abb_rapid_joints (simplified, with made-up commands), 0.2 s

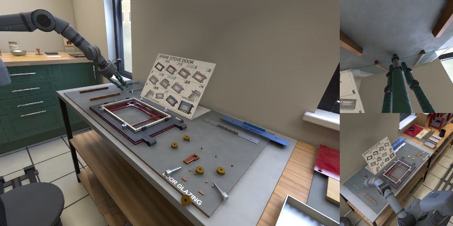R joints -84 100 71 64 53 13 79, 722 30 39, 64 0 -77, -38 86 -32, 30. Torso joints 786. Base. Camera 127 -974 385, 67 61 -43, 70 -71 7
MoveAbsJ [-84.4,99.8,70.9,63.6,52.8,13.5,78.9], v10, fine, tool0;
g_MoveTo 30.1;
Set_torso [785.9];
Set_base [0.0,0.0,0.0];

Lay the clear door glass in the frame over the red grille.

MoveAbsJ [-84.7,99.9,71.2,63.3,52.9,13.1,78.9], v10, fine, tool0;
g_MoveTo 0.0;
